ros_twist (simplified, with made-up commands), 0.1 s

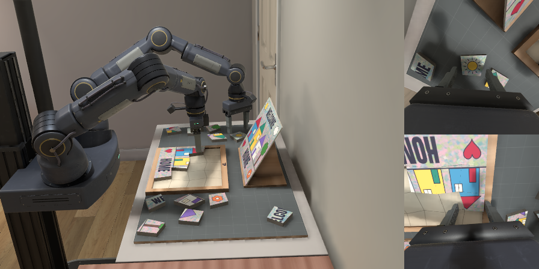R 472 83 51, 0 1 -100, -5 100 1, 62. L 628 226 49, 0 0 -100, -85 -52 0, 68. Base. Camera 535 -1330 697, -3 92 -39, 100 1 -6

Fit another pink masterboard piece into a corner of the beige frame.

right_twist: {linear: {x: -0.019, y: -0.194, z: 0.048}, angular: {x: 0.00, y: 0.00, z: -1.48}}
right_gripper: {position: 0.067}
left_twist: {linear: {x: 0.000, y: 0.000, z: 0.000}, angular: {x: 0.00, y: 0.00, z: 0.00}}
left_gripper: {position: 0.068}
cmd_vel: {linear: {x: 0.000, y: 0.000}, angular: {z: 0.00}}
